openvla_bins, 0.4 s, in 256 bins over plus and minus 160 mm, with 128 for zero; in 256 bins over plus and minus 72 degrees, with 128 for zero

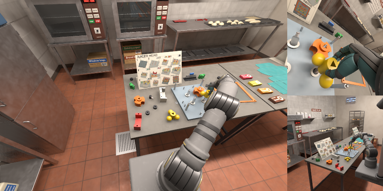R 487 -29 822, 1 68 73, 34 -70 64, 33, tips 13 15 104, 17 61 105, 4 61 105. Base. Head -12 47. Camera 713, 0 -68 -73

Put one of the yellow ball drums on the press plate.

128 147 148 128 128 128 59 128 128 128 128 128 128 128 128 128 128 128 128 128 128
